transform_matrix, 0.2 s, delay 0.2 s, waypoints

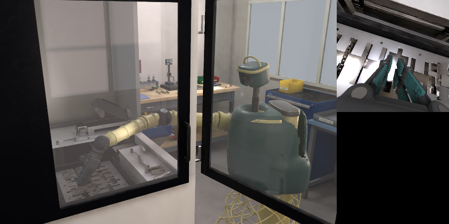R 1065 159 117, 49 21 -84, 38 -93 -1, 14. Base. Camera 750 1699 961, -10 -95 -29, -99 11 -1
matrix: 0.783 0.379 0.493 1.065 0.317 -0.925 0.207 0.159 0.535 -0.006 -0.845 0.117; gripper: 0.014
base: 0.000 0.000 0.000

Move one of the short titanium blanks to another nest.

matrix: 0.775 0.369 0.512 1.095 0.310 -0.929 0.201 0.167 0.551 0.003 -0.835 0.110; gripper: 0.000
